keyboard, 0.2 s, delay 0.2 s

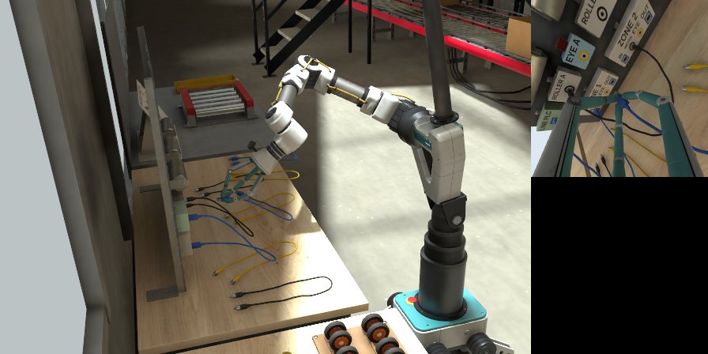R -183 828 1614, -77 61 -17, 60 79 13, 9, tips 0 -8 198, 12 5 199, -12 5 199. Base. Camera 986, -3 43 90, 100 7 0

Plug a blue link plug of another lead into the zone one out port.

> a27 f19 s6 x9 thumb 0 2 0 index 1 -1 1 middle -1 -1 1
